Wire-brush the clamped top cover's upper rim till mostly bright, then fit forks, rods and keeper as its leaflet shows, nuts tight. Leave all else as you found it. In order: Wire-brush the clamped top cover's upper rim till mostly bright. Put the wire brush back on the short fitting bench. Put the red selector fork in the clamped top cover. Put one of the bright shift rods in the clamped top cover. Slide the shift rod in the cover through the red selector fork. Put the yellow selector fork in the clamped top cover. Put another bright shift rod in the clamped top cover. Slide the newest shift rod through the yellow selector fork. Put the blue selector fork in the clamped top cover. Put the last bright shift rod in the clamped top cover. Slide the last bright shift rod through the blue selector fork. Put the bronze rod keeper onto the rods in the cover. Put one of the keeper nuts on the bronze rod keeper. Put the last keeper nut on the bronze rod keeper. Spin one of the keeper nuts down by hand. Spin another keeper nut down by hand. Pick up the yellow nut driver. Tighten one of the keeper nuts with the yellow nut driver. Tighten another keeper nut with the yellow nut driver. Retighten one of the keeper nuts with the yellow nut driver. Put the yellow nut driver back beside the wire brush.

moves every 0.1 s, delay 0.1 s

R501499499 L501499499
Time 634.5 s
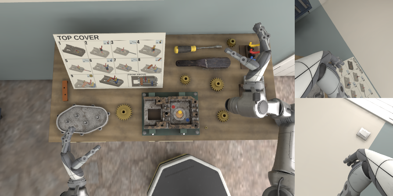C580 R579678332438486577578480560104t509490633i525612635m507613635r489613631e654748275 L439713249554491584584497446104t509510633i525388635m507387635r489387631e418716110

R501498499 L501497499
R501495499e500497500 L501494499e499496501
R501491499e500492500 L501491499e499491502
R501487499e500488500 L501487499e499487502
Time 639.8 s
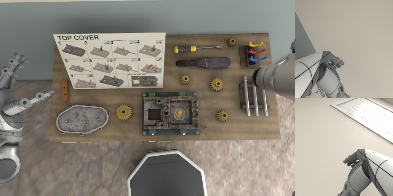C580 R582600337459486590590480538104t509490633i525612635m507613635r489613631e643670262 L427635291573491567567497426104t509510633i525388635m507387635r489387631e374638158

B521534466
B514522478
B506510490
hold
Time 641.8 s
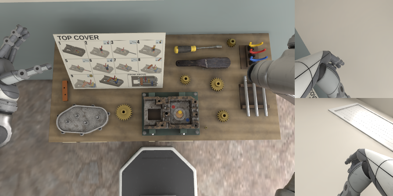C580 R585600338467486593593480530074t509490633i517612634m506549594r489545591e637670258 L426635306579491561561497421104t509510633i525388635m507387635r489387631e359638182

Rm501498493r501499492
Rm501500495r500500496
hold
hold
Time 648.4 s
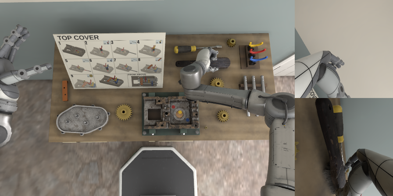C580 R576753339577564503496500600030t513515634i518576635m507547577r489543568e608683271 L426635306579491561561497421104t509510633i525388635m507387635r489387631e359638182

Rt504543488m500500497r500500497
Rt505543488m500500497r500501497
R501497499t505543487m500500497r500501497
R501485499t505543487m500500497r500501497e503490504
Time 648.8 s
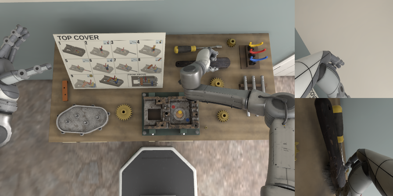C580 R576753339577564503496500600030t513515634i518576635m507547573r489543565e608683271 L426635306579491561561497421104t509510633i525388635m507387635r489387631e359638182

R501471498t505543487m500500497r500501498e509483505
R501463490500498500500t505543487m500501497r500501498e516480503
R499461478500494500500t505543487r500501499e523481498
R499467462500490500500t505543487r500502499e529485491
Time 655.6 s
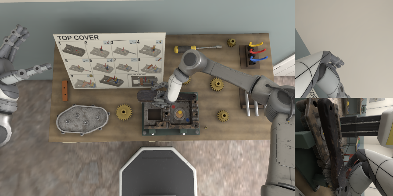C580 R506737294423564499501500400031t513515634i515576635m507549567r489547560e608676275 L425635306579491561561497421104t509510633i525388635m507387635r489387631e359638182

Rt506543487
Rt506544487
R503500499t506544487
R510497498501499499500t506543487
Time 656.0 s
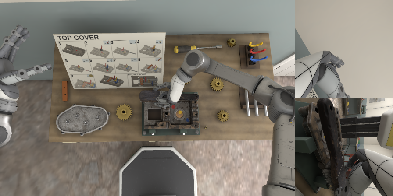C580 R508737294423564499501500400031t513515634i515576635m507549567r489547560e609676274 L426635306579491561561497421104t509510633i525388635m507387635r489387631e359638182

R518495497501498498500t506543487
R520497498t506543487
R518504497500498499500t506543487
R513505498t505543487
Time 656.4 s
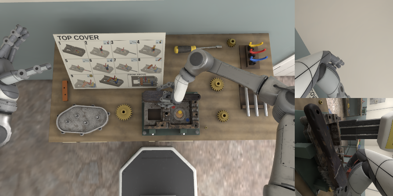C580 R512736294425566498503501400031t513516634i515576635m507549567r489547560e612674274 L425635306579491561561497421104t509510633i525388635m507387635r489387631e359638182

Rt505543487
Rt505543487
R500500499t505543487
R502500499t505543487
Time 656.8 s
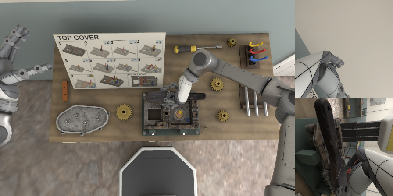C580 R516738293425566498504501400031t513516634i515576635m507549567r489547560e614674273 L426635306579491561561497421104t509510633i525388635m507387635r489387631e359638182

R513500499t505543487
R526500499t505543487
R534500500t505543487
R530500500t504543487
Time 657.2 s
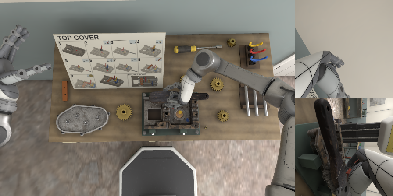C580 R520738293425566498504501400031t513516634i515576635m507549567r489547560e617673271 L425635306579491561561497421104t509510633i525388635m507387635r489387631e359638182

R507500499t504543487
R483500498t504543487
R469500498t504543487
R471500499t504543487
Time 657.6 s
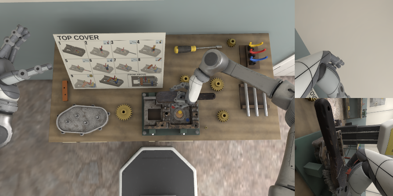C580 R524738293425566498504501400031t513516634i515576635m507549567r489547560e619673270 L426635306579491561561498421104t509510633i525388635m507387635r489387631e359638182

R493501499t504543487
R517501499t504543487
R532500499t504543487
R532500500t503543487
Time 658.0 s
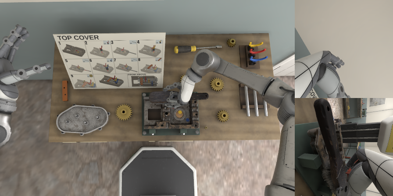C580 R520738293425566497504501400031t513516634i515576635m507549567r489547560e617674271 L425635306579491561561497421104t509510633i525388635m507387635r489387631e359638182

R509500499t503543487
R483501499t503543487
R468501499t503543487
R471500499t503543487i507460484
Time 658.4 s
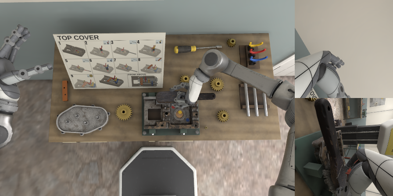C580 R526738293425566498504501400031t513516634i515576635m507549567r489547560e619673270 L426635306579491561561498421104t509510633i525388635m507387635r489387631e359638182

R493500498t503543487
R518501499t503543487
R533501499t503543487
R532501499t503543487
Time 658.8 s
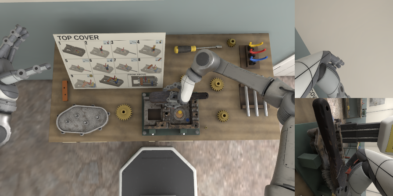C580 R520737294425566497504501400031t513516634i517577635m507549567r489547560e617674271 L425635306579491561561497421104t509510633i525388635m507387635r489387631e359638182

R509501499t503543487
R484501499t503543487
R469501499t502543487
R470501499t503543487
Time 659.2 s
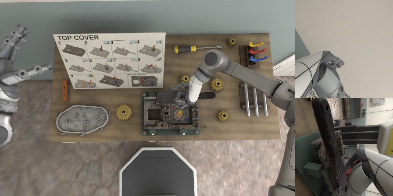C580 R524737293425566497504501400031t513516634i517577635m507549567r489547560e619674270 L426635306579491561561498421104t509510633i525388635m507387635r489387631e359638182

R493501499t503543487
R518500499t503543487
R533501499t503543487
R534501499t503543487
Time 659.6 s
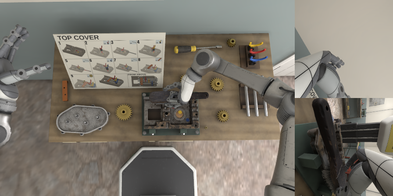C580 R520737294425566497504501400031t513516634i517577635m507549567r489547560e617674271 L425635306579491561561497421104t509510633i525388635m507387635r489387631e359638182

R522501499t503543487
Rt503543487
Rt503543487
Rt503543487
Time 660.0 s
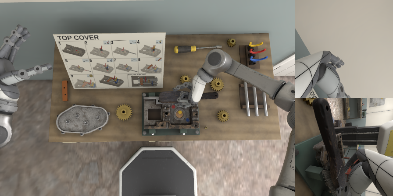C580 R529737294425566498504501400031t513516634i517577635m507549567r489547560e622673268 L426635306579491561561497421104t509510633i525388635m507387635r489387631e359638182

R503500499t503543487
R508497499t503543487
R516494499500501499500t503543487
R525494499t503543487
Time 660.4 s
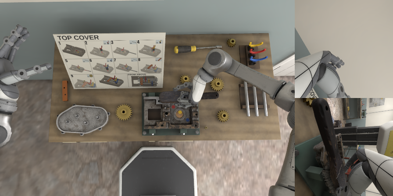C580 R530737294425566497504501400031t513516634i518577635m507549567r489547560e623673268 L426635306579491561561497421104t509510633i525388635m507387635r489387631e359638182

R530496498500502500500t503543487
R524501498t503543487
R519508497t503543487
R513509498499500499500t503543487i506461484
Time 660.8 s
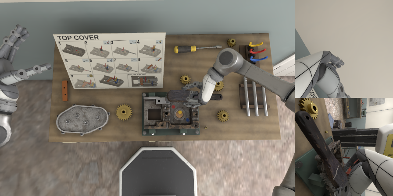C580 R539735294425566499502501400031t513516634i517576635m507549567r489547560e630670264 L425635306579491561561497421104t509510633i525388635m507387635r489387631e359638182

Rt503543487
Rt503543487
Rt503543486
R501499499t503543486
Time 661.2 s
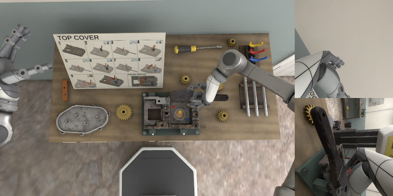C580 R542737294425567499501500400030t513516634i516576635m507549567r489547560e631671263 L426635306579491561561497421104t509510633i525388635m507387635r489387631e359638182

R513499499t503543486
R522500500t502543487
R508501499t502543487
R488501498t502543487
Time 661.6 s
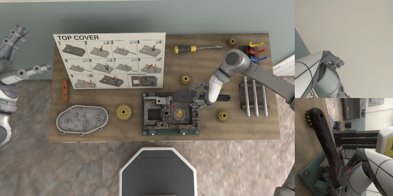C580 R546737294426567499502500400030t513516634i515576635m507549567r489547560e633670262 L425635306579491561561497421104t509510633i525388635m507387635r489387631e359638182

R495500499t502543487
R513500500t502543487
R506500499t502543487
R488501498t502543487
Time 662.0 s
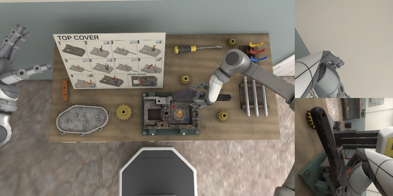C580 R546738294426567499502500400030t513516634i515576635m507549567r489547560e633670262 L425635306579491561561497421104t509510633i525388635m507387635r489387631e359638182

R496500499t502543487
R514500500t501543487
R506500499t501543487
R488501498t501543487
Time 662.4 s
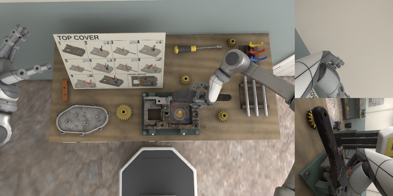C580 R545738294426567499502500400031t513516634i515576635m507549567r489547560e633670262 L426635306579491561561497421104t509510633i525388635m507387635r489387631e359638182

R495500499t501543486
R514500500t501543487
R506500499t501543487i507460484
R489500498t501543487
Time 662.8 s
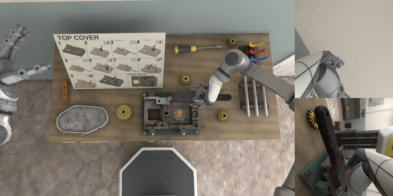C580 R546738294426567499502500400031t513516634i515576635m507549567r489547560e633671262 L425635306579491561561497421104t509510633i525388635m507387635r489387631e359638182

R496500499t501543487
R513500499t500543487
R505501499t500543487
R489501498t500543487
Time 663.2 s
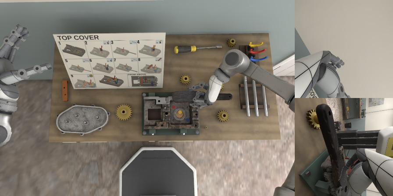C580 R546738294426567499502500400030t513516634i517576635m507549567r489547560e633671262 L425635306579491561561497421104t509510633i525388635m507387635r489387631e359638182

R497500499t500543487
R516500500t500543487
R518500500t500543487
R510500499t500543487
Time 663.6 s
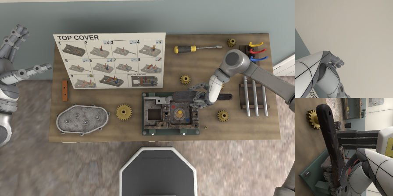C580 R547738294426567498502500400030t513516634i517576635m507549567r489547560e633671261 L425635306579491561561497421104t509510633i525388635m507387635r489387631e359638182

Rt500543487
Rt500543487
R501498499t500543487
R502491495t500543487
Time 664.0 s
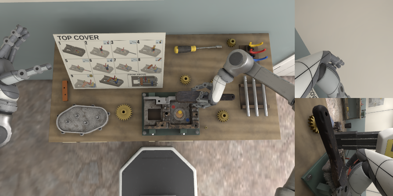C580 R549738294425567499502500400030t513516634i517576635m507549567r489547560e634671261 L426635306579491561561497421104t509510633i525388635m507387635r489387631e359638182

R503485489t500543487
R504488474t501543487
R504494459t501543487
R505498451500499501500t501543487
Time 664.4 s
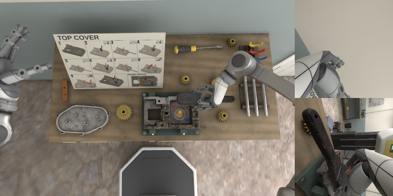C580 R549734289426567499501500400030t513516634i518576635m507549567r489547560e638668258 L426635306579491561561497421104t509510633i525388635m507387635r489387631e359638182

R506499451t501542487
R506501455500499501500t501542487
R505503461t501543487
R504508475t501543487
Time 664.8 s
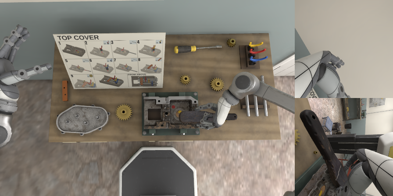C580 R551734269425566499502501400030t513516634i518576635m507549567r489547560e647667248 L426635306579491561561497421104t509510633i525388635m507387635r489387631e359638182

R502513489t501543487
R501510498499499500500t501542487
Rt501542487
Rt501543487
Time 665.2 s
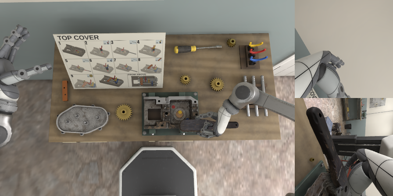C580 R552738263425566499502501400030t513516634i517577635m507549567r489547560e649669245 L426635306579491561561497421104t509510633i525388635m507387635r489387631e359638182

Rt501543487
R498500499t501543487
R487500499t501543487
R479500499t501543487
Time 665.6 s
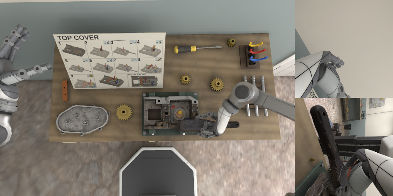C580 R551738263425566498503500400030t513516634i517577635m507549567r489547560e649669245 L426635306579491561561497421104t509510633i525388635m507387635r489387631e359638182

R494499499t501543487
R513499499t501543487
R506500498t501543487
R489501498t501543486
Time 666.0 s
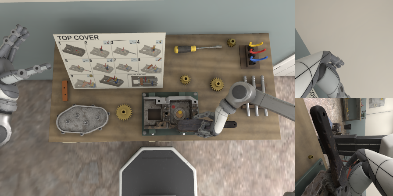C580 R550738263425566498503500400030t513516634i517577635m507549567r489547560e648669246 L425635306579491561561497421104t509510633i525388635m507387635r489387631e359638182

R496500499t501543486i505461484
R513500500t501543487
R505500499t501542487
R489501498t501543486i506460484
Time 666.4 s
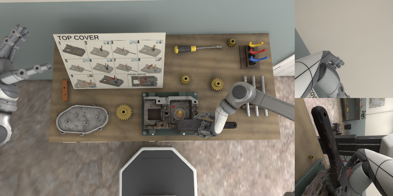C580 R549738263425566498503500400030t513516634i516577635m507549567r489547560e648670246 L426635306579491561561497421104t509510633i525388635m507387635r489387631e359638182

R497500499t501543486
R514500500t501542487
R505500499t500542487
R489501498t501542487
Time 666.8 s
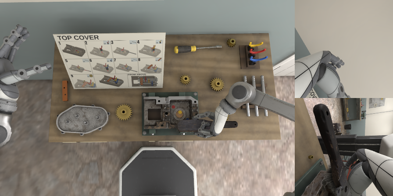C580 R550738263425566498503500400030t513516634i519577636m507549567r489547560e647670246 L425635306579491561561497421104t509510633i525388635m507387635r489387631e359638182

R497501499t501542487
R514500500t501542487
R505500499t501542487
R489501499t501542487
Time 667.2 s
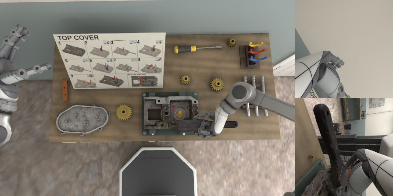C580 R550738263425566498503500400030t513516634i519577636m507549567r489547560e647670246 L426635306579491561561497421104t509510633i525388635m507387635r489387631e359638182

R497500499t501542487
R514500500t501542487
R505500499t501542487
R487501498t502542487
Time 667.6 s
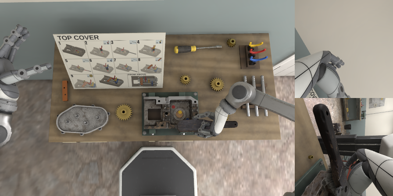C580 R549738263425566498503500400030t513516634i519577636m507549567r489547560e647670246 L426635306579491561561497421104t509510633i525388635m507387635r489387631e359638182

R483500499t502542487
Rt502542487
Rt502542487
Rt502542487
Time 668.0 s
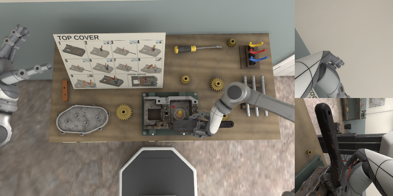C580 R545738263425566498503500400030t513517634i519577636m507549567r489547560e645672248 L426635306579491561561497421104t509510633i525388635m507387635r489387631e359638182

R500500498t502542487
R493497499t502542487
R484494499t502542487
R474494499500501500500t502542487i503460484
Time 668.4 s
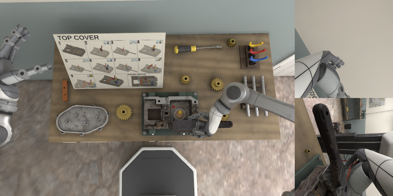C580 R543737263425566498503500400030t513516634i519577636m507549567r489547560e645672249 L426635306579491561561497421104t509510633i525388635m507387635r489387631e359638182

R469496498t502542487
R475501498500501501500t503542487
R484505498500501501500t503542487
R494504498t503542487
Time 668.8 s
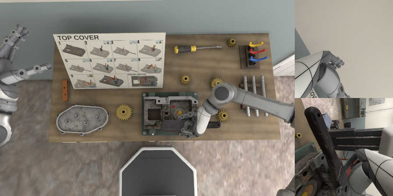C580 R532737263425566498502500400030t513517634i519577636m507549567r489547560e639675254 L425635306579491561561497421104t509510633i525388635m507387635r489387631e359638182

Rt503542487
Rt503542487
Rt503542487
R498500499t503542487
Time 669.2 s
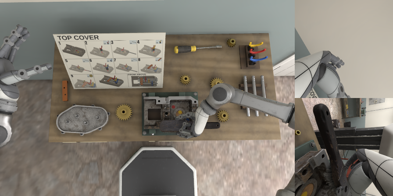C580 R531738263425566499502500400030t513517634i519577636m507549567r489547560e637677254 L426635306579491561561497421104t509510633i525388635m507387635r489387631e359638182

R488500499t504542487
R476500499t504542487
R469500499t504542487
R471500499t504542487
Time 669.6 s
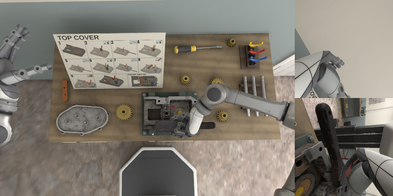C580 R524738263425566498502499400030t513517634i519577636m507549567r489547560e634678257 L426635306579491561561497421104t509510633i525388635m507387635r489387631e359638182

R494500499t504542487
R519500499t504542487
R534500499t504542487
R532501499t504542487
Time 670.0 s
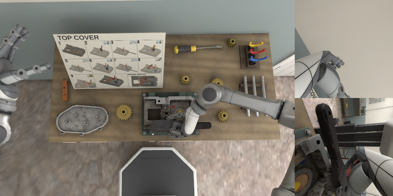C580 R523738263425566499502500400030t513517634i519577636m507549567r489547560e631679258 L425635306579491561561497421104t509510633i525388635m507387635r489387631e359638182

R509501499t504542487
R483501499t504542487
R469501499t504542487
R471500499t505542487
